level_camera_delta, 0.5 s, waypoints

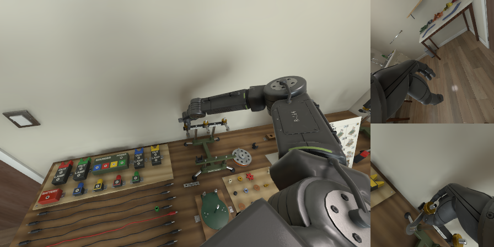R 9 523 544, 2 100 -1, -37 2 93, 19, tips 11 18 104, 14 62 106, 6 38 53, -8 34 48, -19 34 44. L -800 433 -71, 0 100 -1, 82 0 57, 44, tips 12 -11 105, 20 -67 105, 6 -68 105, -8 -34 55, -18 -33 50. Base. Head -30 43. Camera 1542, 0 68 73, 100 0 0

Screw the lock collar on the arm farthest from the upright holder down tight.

R500499502499390501501t500498500i500500500m500499503r500500502l500500500 L499500501500500500501t500500500i500500500m500500500r500500500l500500500 B500500500 E500500
